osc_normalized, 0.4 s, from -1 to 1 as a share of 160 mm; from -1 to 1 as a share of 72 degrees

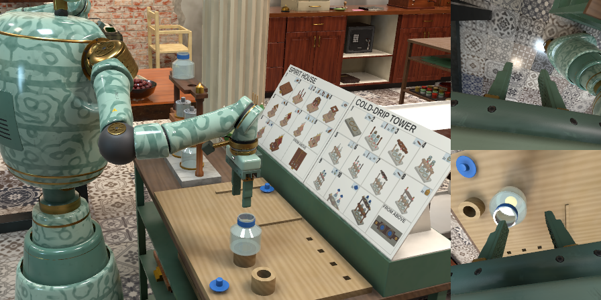R 145 -624 944, 1 0 -100, 46 89 1, 58. L 372 398 1085, 0 0 -100, -41 -91 0, 41. Base. Camera -728 -1352 1520, 69 62 -37, 68 -74 2

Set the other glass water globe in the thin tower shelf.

[-0.104, -0.163, -0.069, 0.000, 0.000, 0.000, -0.05, 0.000, 0.000, 0.000, 0.000, 0.000, 0.000, 0.26, 0.000, 0.000, 0.000]
